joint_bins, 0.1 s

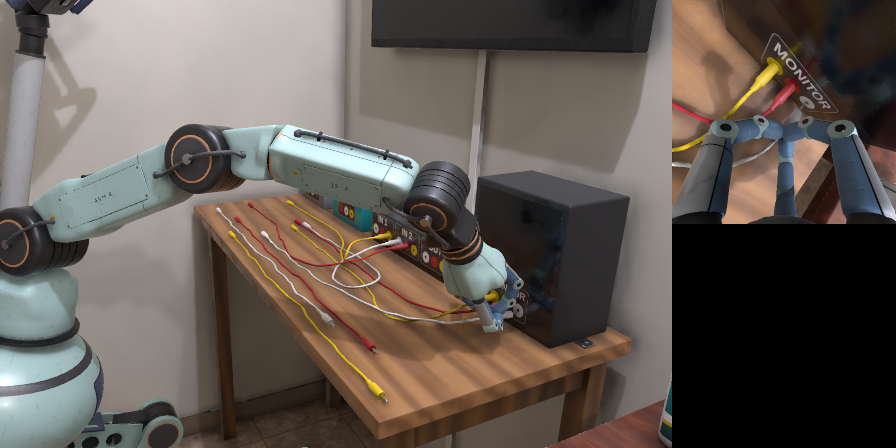R joints 48 49 42 41 62 13, 613 -469 34, 55 5 -83, 27 -96 12, 0, tips 0 -8 133, 5 3 131, -7 7 135. Torso joints 24. Base. Camera 44 -1046 436, 42 85 -31, 90 -44 1

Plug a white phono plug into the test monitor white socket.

129 127 131 133 126 123 10 128 128 128 128 128 128 128 128 128 128 128 128 128
